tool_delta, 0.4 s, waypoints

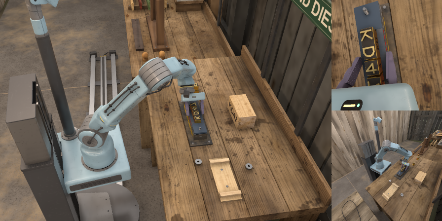R 109 1025 1082, 10 74 -66, -99 0 -15, 56. Base. Camera 1084, 0 68 73, 100 0 0

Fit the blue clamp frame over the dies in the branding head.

R499500500500500500490 B500500500
